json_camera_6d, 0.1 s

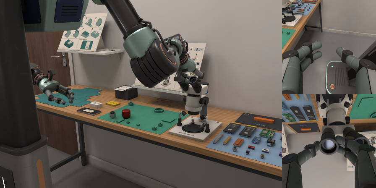R 224 -60 1144, 45 50 74, -81 -13 58, 28, tips 0 -25 144, 12 20 145, -12 20 145. L -322 27 1149, 79 54 -30, -49 26 -83, 30, tips 0 24 145, 12 -23 146, -12 -23 146. Base. Camera 532, -3 -96 -27
{"right": {"position": [0.224, -0.060, 1.144], "rotation": [-0.385, 0.855, -0.349, -0.807, -0.128, 0.576], "gripper": 0.028, "thumb": [0.000, -0.025, 0.144], "index": [0.012, 0.020, 0.145], "middle": [-0.012, 0.020, 0.145]}, "left": {"position": [-0.322, 0.027, 1.149], "rotation": [0.374, -0.800, -0.470, -0.491, 0.259, -0.832], "gripper": 0.030, "thumb": [0.000, 0.024, 0.145], "index": [0.012, -0.023, 0.146], "middle": [-0.012, -0.023, 0.146]}, "base": [0.000, 0.000, 0.000]}

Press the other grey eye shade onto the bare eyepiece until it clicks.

{"right": {"position": [0.230, -0.050, 1.155], "rotation": [-0.393, 0.849, -0.354, -0.806, -0.133, 0.576], "gripper": 0.013, "thumb": [0.000, 0.011, 0.126], "index": [0.012, -0.006, 0.134], "middle": [-0.012, -0.007, 0.135]}, "left": {"position": [-0.320, 0.027, 1.152], "rotation": [0.377, -0.801, -0.465, -0.491, 0.253, -0.834], "gripper": 0.030, "thumb": [0.000, 0.024, 0.145], "index": [0.012, -0.023, 0.147], "middle": [-0.012, -0.023, 0.147]}, "base": [0.000, 0.000, 0.000]}
